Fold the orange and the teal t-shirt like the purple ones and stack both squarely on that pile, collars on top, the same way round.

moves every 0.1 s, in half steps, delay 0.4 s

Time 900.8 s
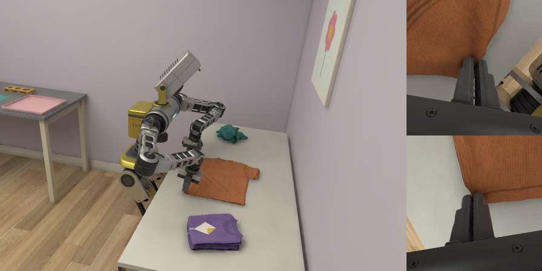C525 R497732596480597513596523481002e457665540 L496732678475597496405475479004e540675745

R495500501500500504500 L495500501501498503500
R487500502500500507500 L489500503499498506500
R480498502500498512500 L482498503498500511500
R475498504501498514500 L476498505498500515500
R474498506501500514500 L474498506499500518500
R472498505500500516500 L474498506499500518500
R472498505500498516500 L475498507499500518500
R475500504500498516500 L475500507497500517500
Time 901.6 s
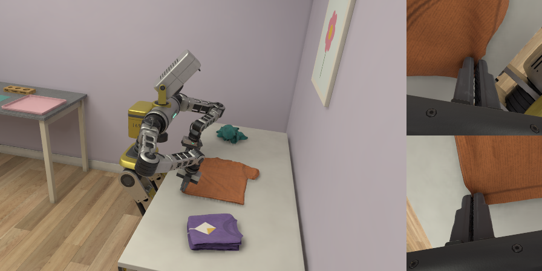C525 R493732597473595513594529482002e458665540 L494732678470595496407470479004e540676747

R472500505502498517500 L475498507498500515500
R473498503503500515500 L475498507500500516500
R479498504502500513500 L481498505499500513500
R485500503499500509500 L486500504499500509500
L493500500500500504500
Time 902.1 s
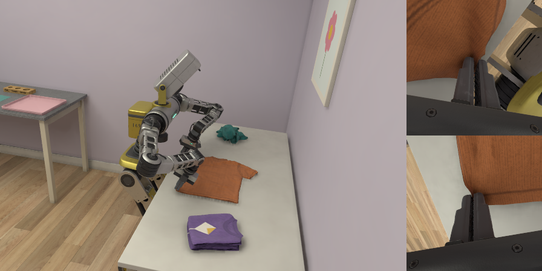C525 R486732598459590513589542483002e459666541 L487731680455589494413455480004e537679751

hold
hold
hold
hold
R500496500 L500494500500502500500
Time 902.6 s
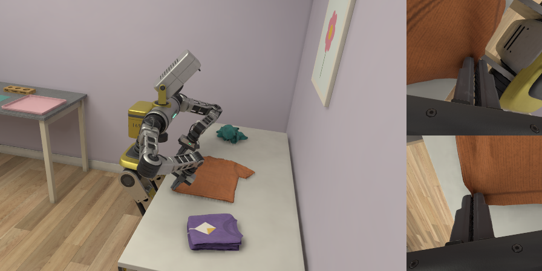C525 R482732599452587514585550483002e460667541 L483731681448585494417448480004e536682753

R502494501 L503488499498504499500
R503492499 L505482499498506499500
R504490498 L508476498498506499500
R505488499498500499500 L511472497498508499500
R507486500 L516468496497512498500
R510484499499498497500 L522464494497514498500e512470491
R514482496 L527462493497514498500
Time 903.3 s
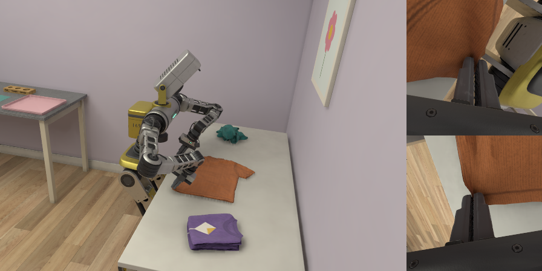C525 R482730599452587514585550483002e460667541 L484728681448585495416448483004e537680752

R516482496499500497500 L533462491497514498500
R518482497 L538462490497514498500
R523484497499500497500 L543466490497514498500
R525488496 L545470489495516497500
R525490493498500499500 L551474488495516497500
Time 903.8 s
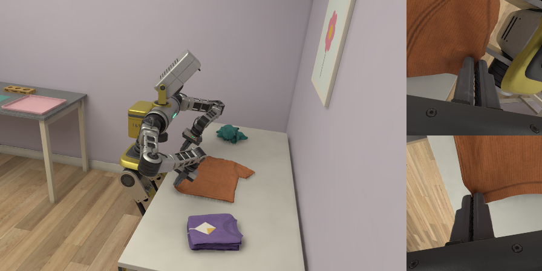C525 R485726598454588513586548483002e460665541 L489718679450586498414450494004e539674749

R526490494498500499500 L552478486495514497500
R528492495499500497500 L555482485497514498500
R529494494498500496500 L556486486497516498500
R527496493 L556494486495516497500
R528500495499500497500 L556500486496514495500
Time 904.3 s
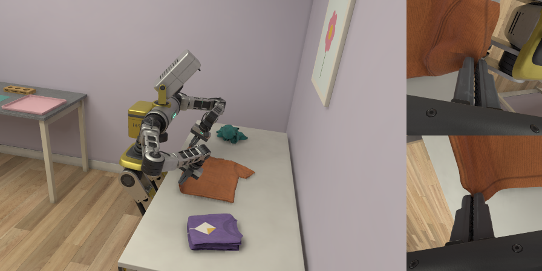C525 R491722597456589512587546483002e463665541 L502710676452588501413452509004e541668747

R528504495499500497500 L557506485496514495500
R529506494499500497500 L557512485496516495500
R529508494499500497500 L555518485495516497500
R526508494e518498506 L552520486495514497500
R524510495498500496500e516494505 L551524488498514496500
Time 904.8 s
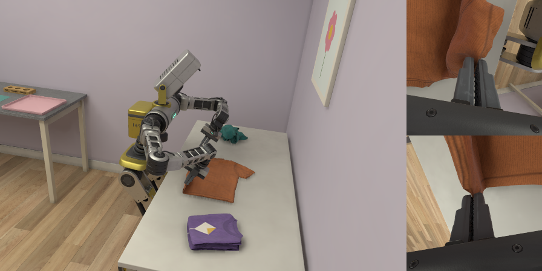C525 R499721595458590511588543482002e468665542 L517708672454589505414454522004e543667742

R524512495 L548528489496514495500e504502477
R521514496 L544532488495514497500
R521516496499498497500 L541536489496516495500
R518518497 L535540492496516495500
R514518499499500497500 L527538493495514497500
